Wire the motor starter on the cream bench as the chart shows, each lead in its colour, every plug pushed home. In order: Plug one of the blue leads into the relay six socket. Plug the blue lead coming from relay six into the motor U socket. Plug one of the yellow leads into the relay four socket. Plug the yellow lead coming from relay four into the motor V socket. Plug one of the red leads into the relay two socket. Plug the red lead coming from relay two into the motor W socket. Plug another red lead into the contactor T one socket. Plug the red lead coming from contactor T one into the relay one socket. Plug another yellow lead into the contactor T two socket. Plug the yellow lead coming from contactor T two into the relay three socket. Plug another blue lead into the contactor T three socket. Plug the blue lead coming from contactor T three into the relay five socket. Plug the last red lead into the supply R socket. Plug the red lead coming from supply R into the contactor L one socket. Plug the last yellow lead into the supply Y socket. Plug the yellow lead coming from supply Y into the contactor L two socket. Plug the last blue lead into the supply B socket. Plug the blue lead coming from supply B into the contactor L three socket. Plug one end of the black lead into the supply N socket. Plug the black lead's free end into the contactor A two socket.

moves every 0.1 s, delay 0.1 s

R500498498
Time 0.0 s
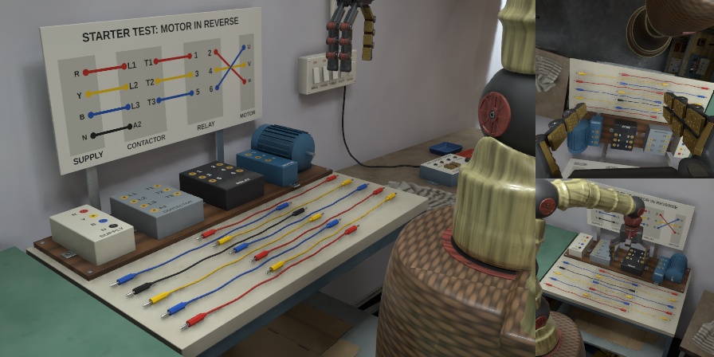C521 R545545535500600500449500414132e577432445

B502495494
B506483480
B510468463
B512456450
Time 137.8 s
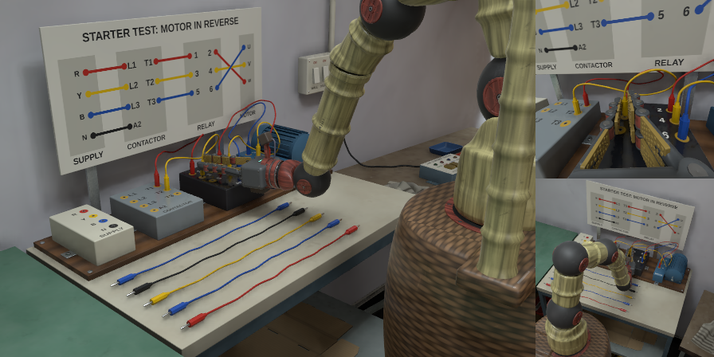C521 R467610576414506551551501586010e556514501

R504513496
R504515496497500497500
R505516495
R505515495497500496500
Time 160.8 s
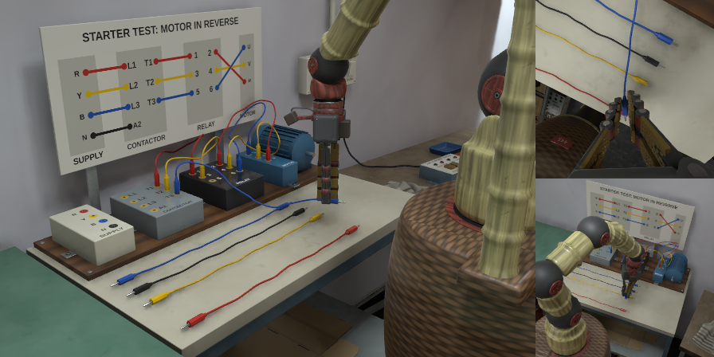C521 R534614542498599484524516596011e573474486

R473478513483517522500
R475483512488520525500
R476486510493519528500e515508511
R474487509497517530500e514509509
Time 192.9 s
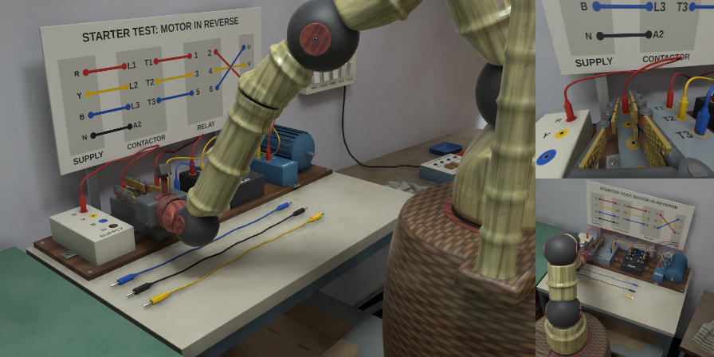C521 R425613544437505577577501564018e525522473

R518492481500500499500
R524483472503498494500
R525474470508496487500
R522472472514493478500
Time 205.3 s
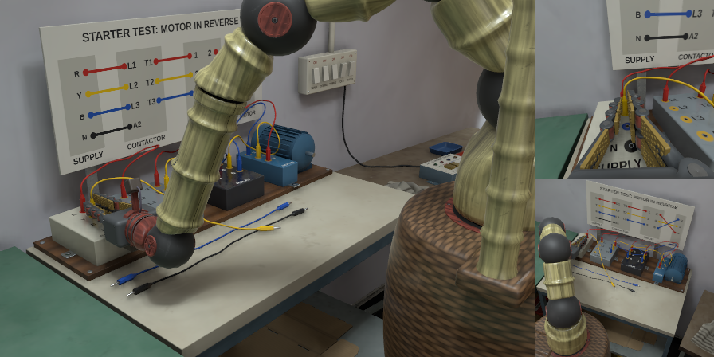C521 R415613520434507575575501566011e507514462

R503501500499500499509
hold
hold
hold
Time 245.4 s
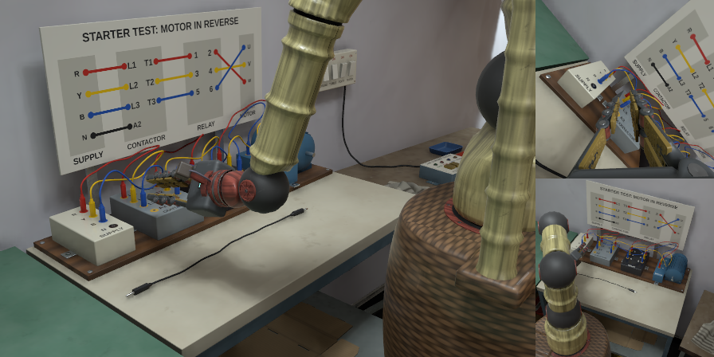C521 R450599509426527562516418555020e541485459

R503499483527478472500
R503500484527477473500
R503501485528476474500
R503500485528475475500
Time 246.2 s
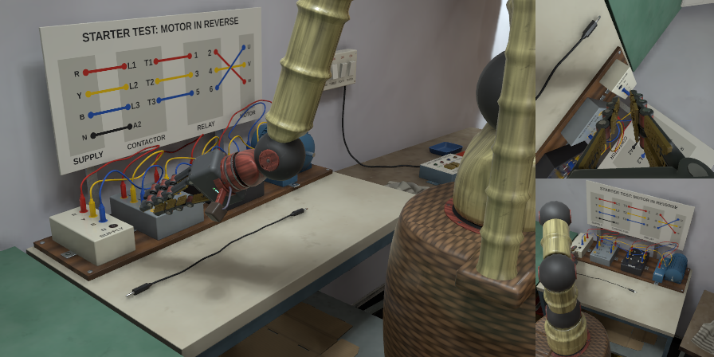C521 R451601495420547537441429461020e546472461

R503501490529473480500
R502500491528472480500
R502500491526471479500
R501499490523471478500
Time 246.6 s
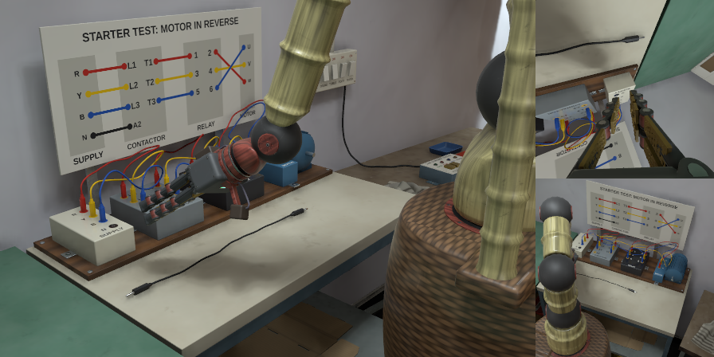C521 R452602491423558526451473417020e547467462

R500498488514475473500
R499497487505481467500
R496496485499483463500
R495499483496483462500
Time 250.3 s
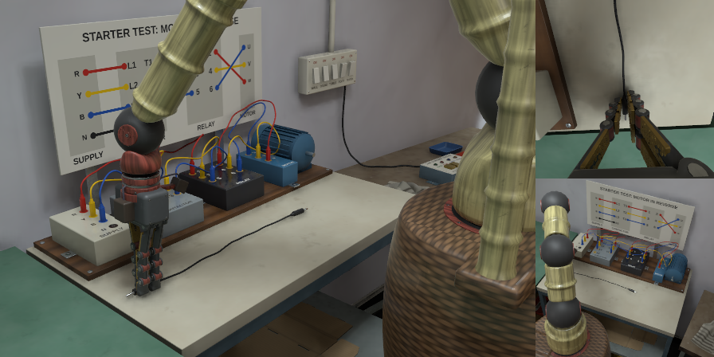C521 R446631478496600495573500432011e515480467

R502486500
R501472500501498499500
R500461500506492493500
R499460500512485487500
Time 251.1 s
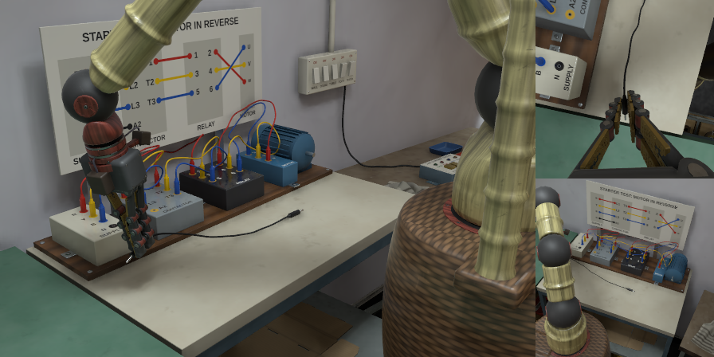C521 R444610479515596521591495459010e515475458

R498481511523474492500
R499483512524474494500
R499486513526475497500
R499488514527475500500
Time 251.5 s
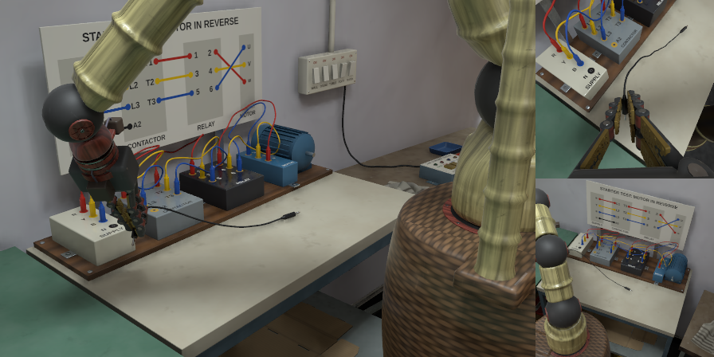C521 R442603484510582556599492493010e514475448

R498489515527476503500
R497490515526476506500
R495492517525476509500
R493494519525476511500
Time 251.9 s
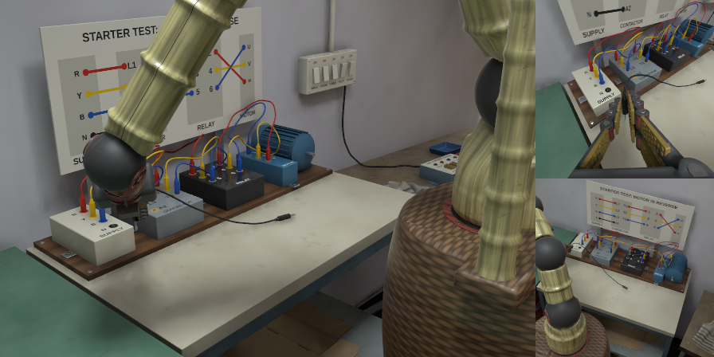C521 R441600490483555582597494525011e517477442

R489496521525478513500
R484498523523480516500
R481500524518479516500
R481503522513478513500
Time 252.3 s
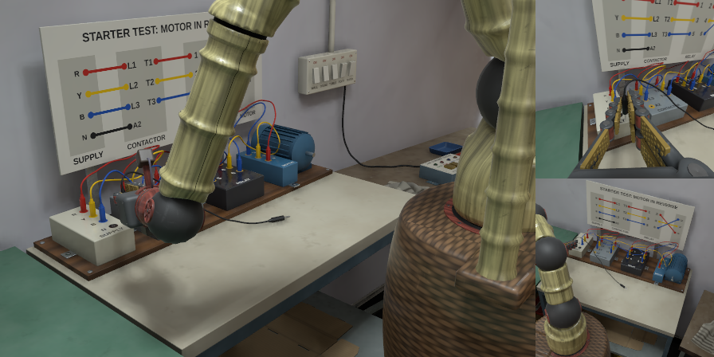C521 R435599500450521584586498551011e517488443

R485506518508484508500
R489509514504492504500
R493511507
R498512502
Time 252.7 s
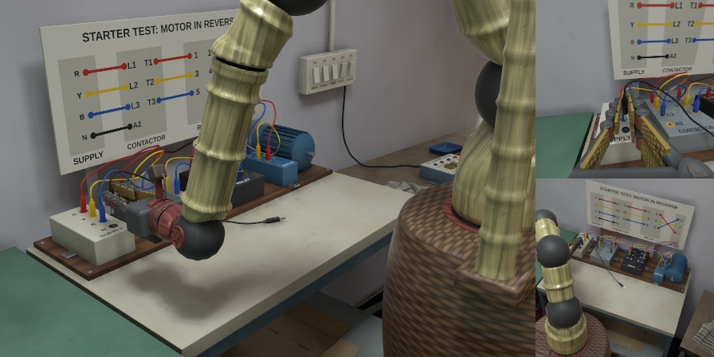C521 R428602507434507575575500566011e514499453

R502507500
hold
hold
hold
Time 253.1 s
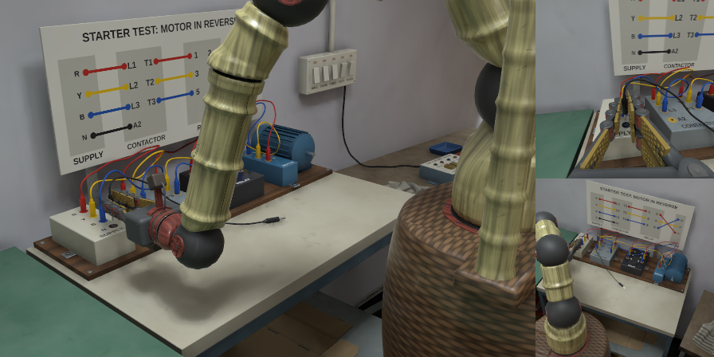C521 R428605507434507575575500566010e512503454

R501500500
R501501500
R501503500
R502504501
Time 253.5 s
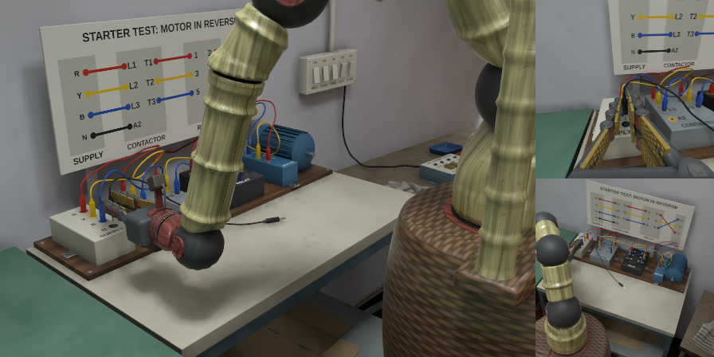C521 R428606508434507575575500566011e512503454

R502505501
R502505500
R502504500
R502502500
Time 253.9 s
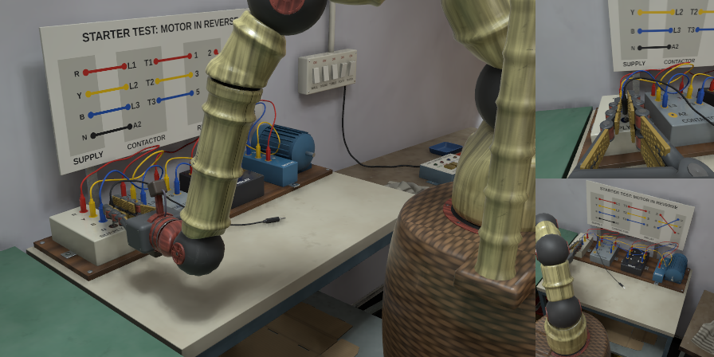C521 R428609508434506575575500566011e511506454

hold
hold
R502499499
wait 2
R502501500
R502504500
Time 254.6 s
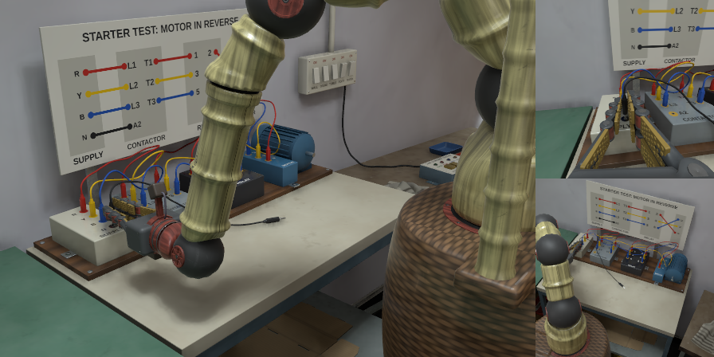C521 R428610508434506575575500566011e510507454

R502505500
R503506500498500499500
R503505500
R504506499
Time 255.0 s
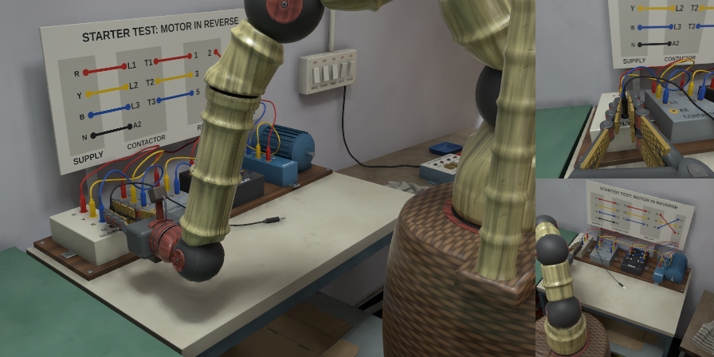C521 R428611508434506575575500566011e510508454

R504508499499499498500
R505510499498499497500
R506511499497500497500
R506509499
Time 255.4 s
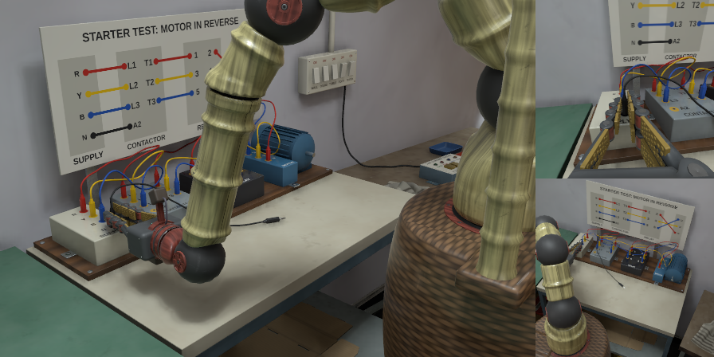C521 R428613508434507574575500567011e509509454

R506510499
hold
hold
R504504499498500498500
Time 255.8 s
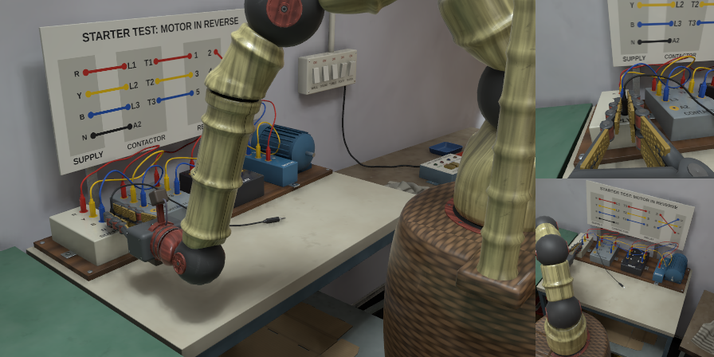C521 R428613508434506575575501566011e509510454

R502499500499500499510
R502498500499500499509
hold
hold
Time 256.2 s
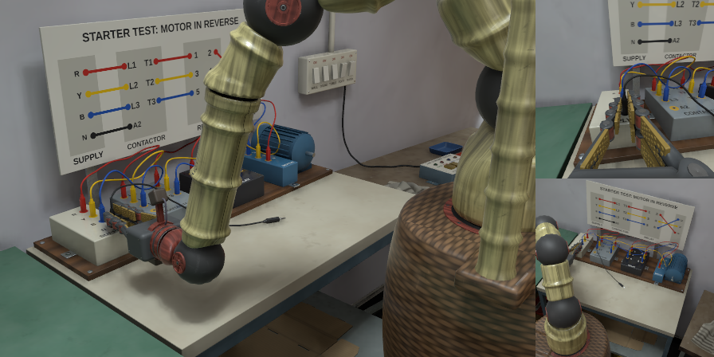C521 R428613508434507575575500566011e509509454

hold
hold
hold
hold
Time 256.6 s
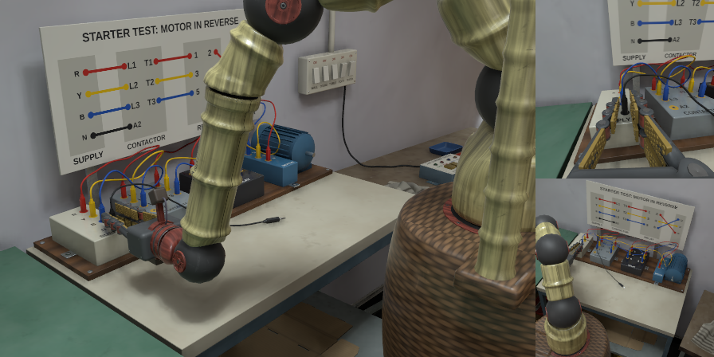C521 R428613508434508575575500566020e510509454

R509495491
R518490482499500501500
R525481473496504503500
R528473471492509507500
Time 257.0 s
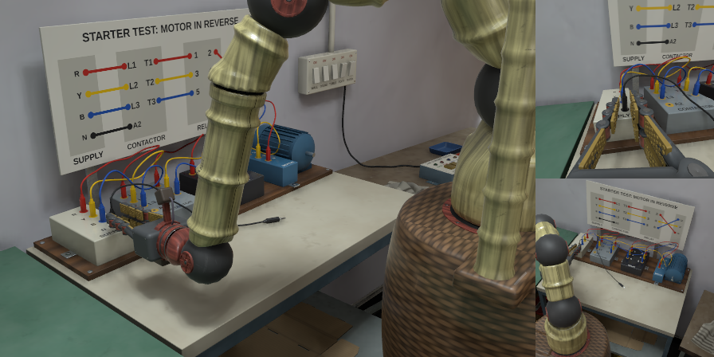C521 R433611503434508575575502566020e511506451

R530469477485515513500
R532471488479520518500
R533478503476523521500
R535487515475523523500
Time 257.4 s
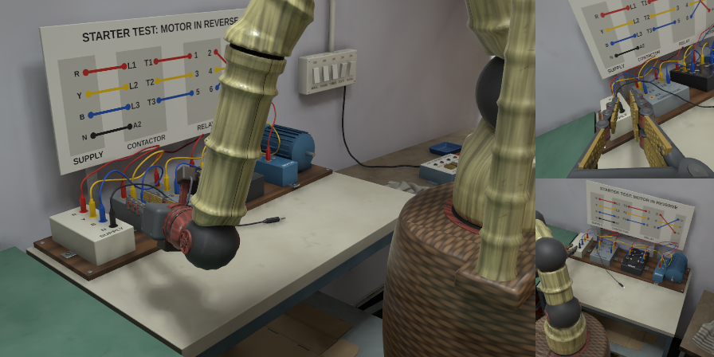C521 R445599495450516585584532544020e519493441

R535494521476523525500
R533496522476524526500
R530498520478527526500
R526498518480531525500
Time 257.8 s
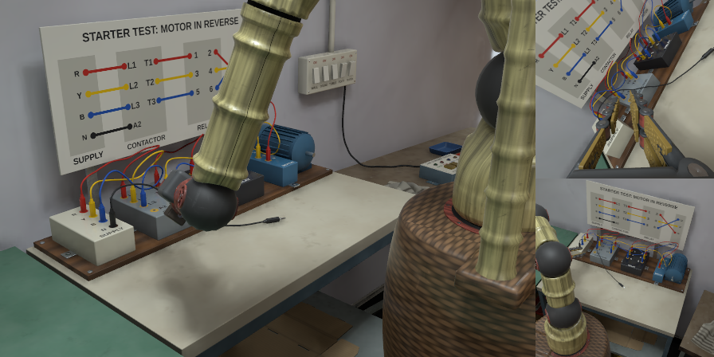C521 R459597503470532590572569499020e527483444

R524500516481533525500
R522499516482534525500
R522500516484534525500
R520500515486535525500
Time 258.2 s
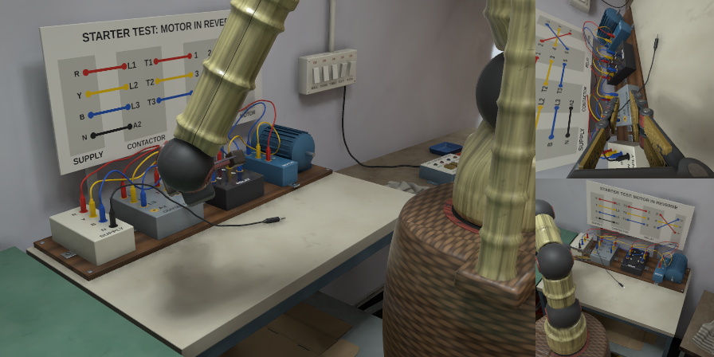C521 R469598510497550586532582453020e531477449

R519500514488537524500
R518500514489537524500
R517501514490537523500
R517501515491538522500
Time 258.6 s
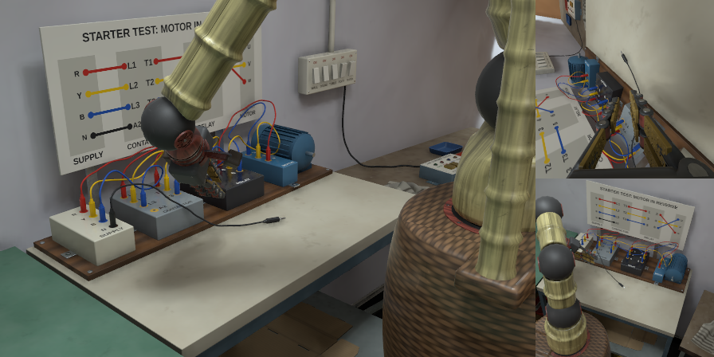C521 R476599516519567572473574438020e533474456

R515500515493539521500
R514500515494539521500
R514500515495540520500
R515500515496540519500
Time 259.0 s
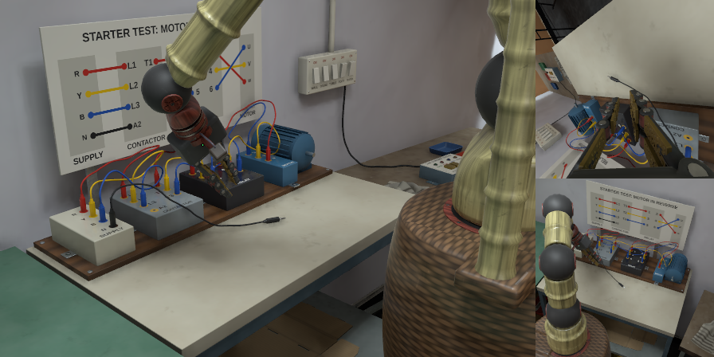C521 R482600522531581550423552463020e535472465

R514500516497540518500
R514500516498541516500
R514501517499542515500
R514501518499541515500
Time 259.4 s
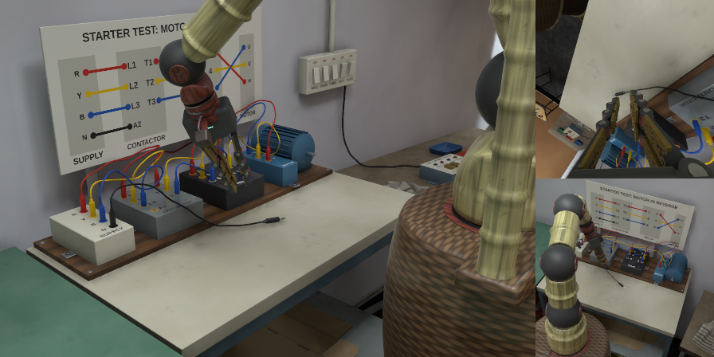C521 R488601529532591527406529516020e539471475

R516502519499541515500
R518503521500541515500
R520505523500540515500
R521507523500538514500
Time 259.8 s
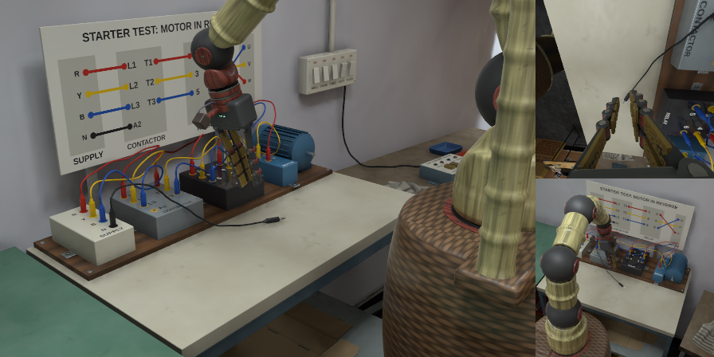C521 R494603537522597509428510569020e545470483

R520514521500534512500
R517521518500528511500
R511525510501516506500
R505524503501505502500
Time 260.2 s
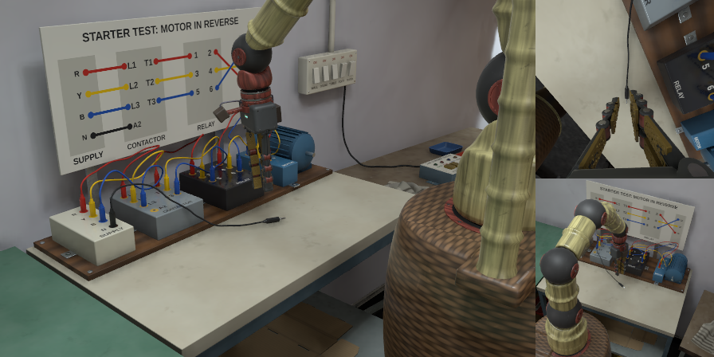C521 R502610546507600501466501594020e553471489

R501521499
R500516499
R501508499
hold
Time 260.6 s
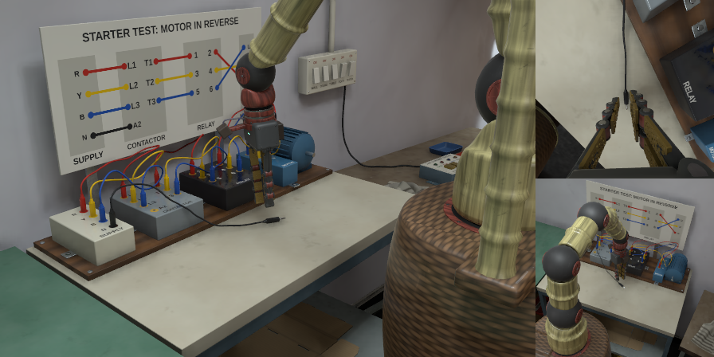C521 R502619546507600502467501594020e551475492

hold
R501498500
R501500500
R501505501
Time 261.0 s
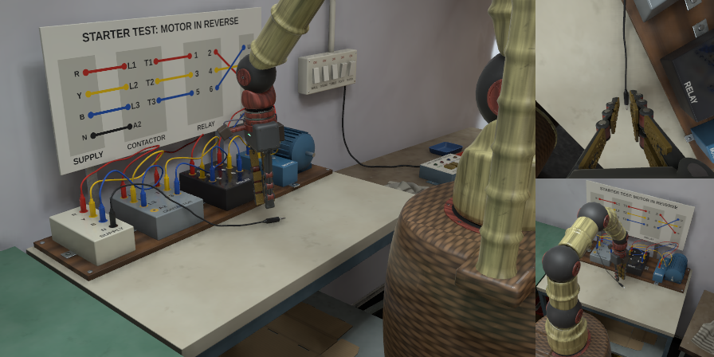C521 R502619546507600502467500594020e551476492

R503510502500499501500
R503513502
R503512502500498501500
R502512500
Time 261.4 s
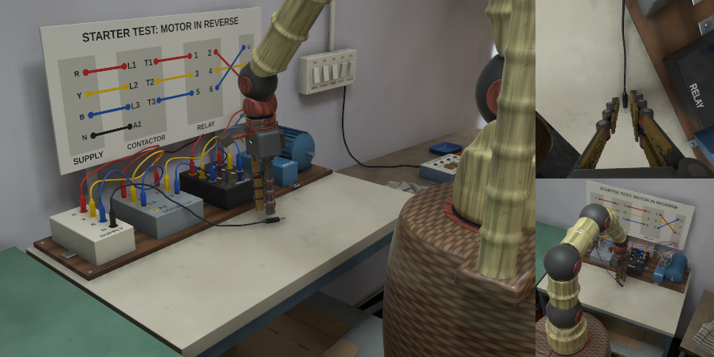C521 R502624547506600502466500594020e550478494

R502512500
R501510500501500500500
R501508500
R501505499
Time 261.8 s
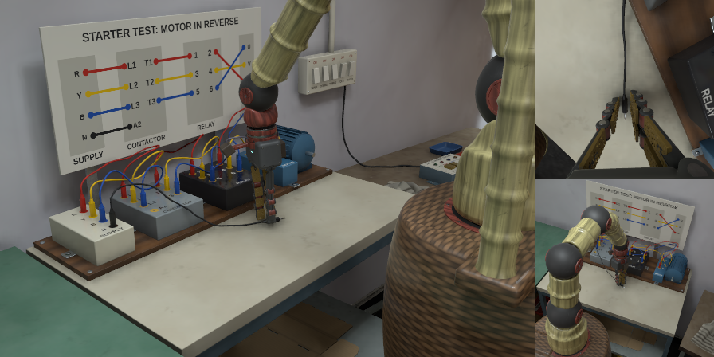C521 R502629547506600502464500593020e548481496

R501503500
hold
hold
hold
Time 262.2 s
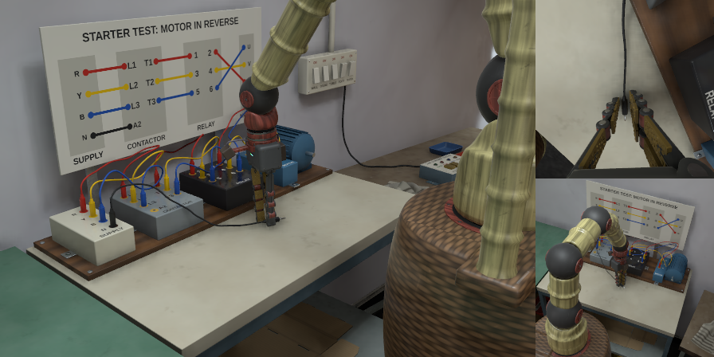C521 R502630547506600503464500593019e547482496

R501501499500500500480
Re501511498
Re501511499
hold
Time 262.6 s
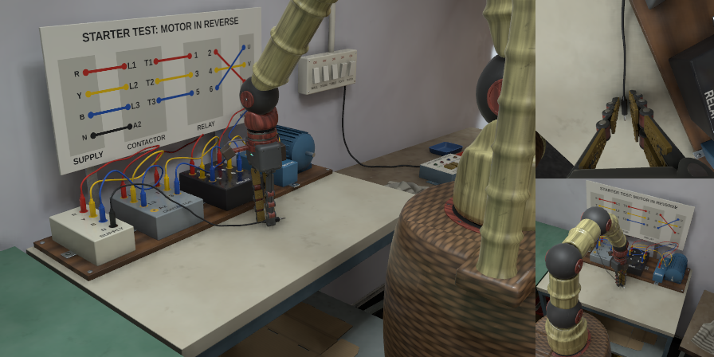C521 R502630547506600503465499594018e548482496

hold
hold
hold
hold
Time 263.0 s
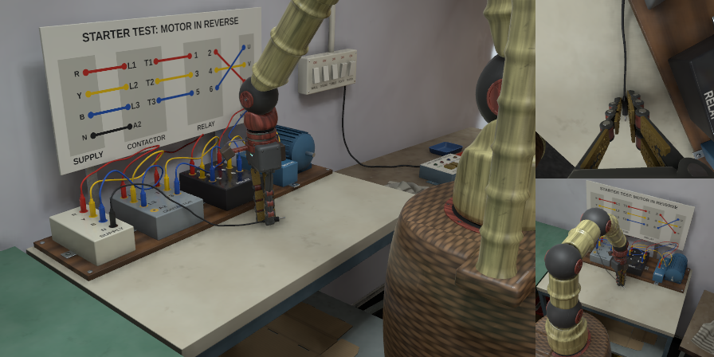C521 R502631547506600503465499594011e548483495

hold
hold
R502487498
R502473498500501501500
R499458498503505507500
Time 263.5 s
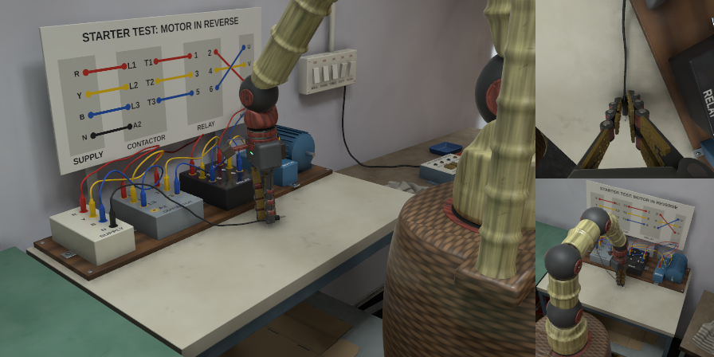C521 R502628547506600503465499593010e549482495

R496455494507509513500e528472472
R488459487510510519500e532475464
R480468481512509523500e530482462
R475477478514504524500
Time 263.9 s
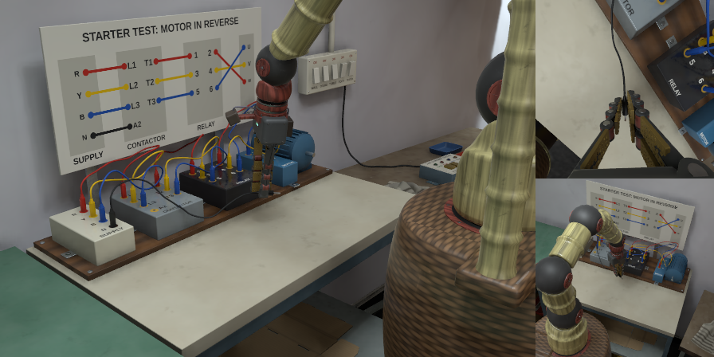C521 R499611543485598515478482596010e561470483

R473484477516500524500
R473489476516499525500
R474490477515501527500e509507483
R475491478510508527500
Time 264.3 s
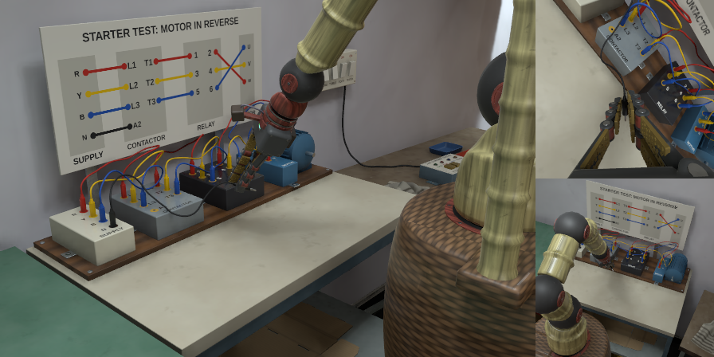C521 R487605534454581537491455589010e571467469

R475492478503514527500
R476494481498517527500
R476493483497518527500
R475493483497518527500
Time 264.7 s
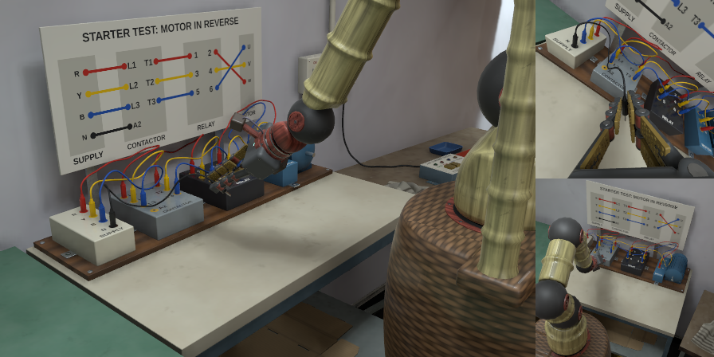C521 R476602526437557552529454584010e570473464

R473493483497517527500
R470494484498516526500
R468494486499515526500
R465495493500514525500
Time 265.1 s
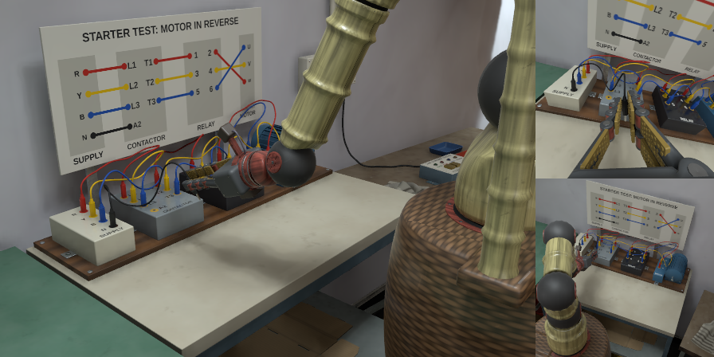C521 R464599519434534567563475574010e560482460

R464496501502514524500
R469498511503511521500
R476502519503508517500
R483506520502504510500
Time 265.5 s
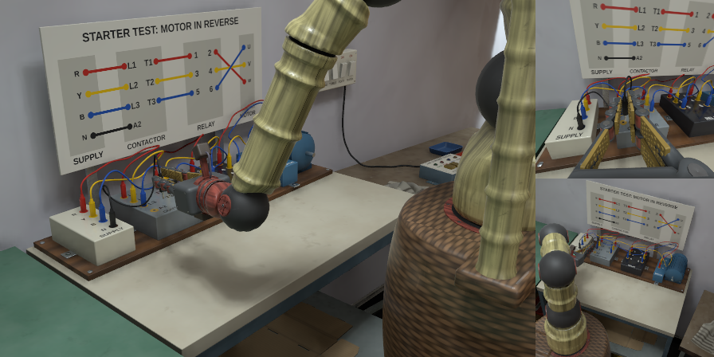C521 R449599521441511580580496560010e542497458

R489509515
R495511507
R499511503
R501507500
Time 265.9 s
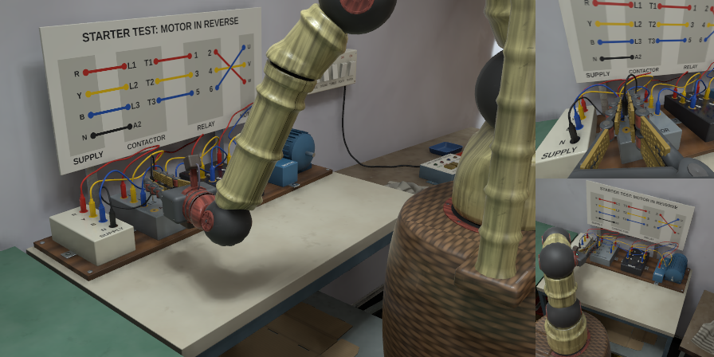C521 R445603526442506582582500558010e536506460

R501502500
hold
hold
R502499501
R503501501500500501500
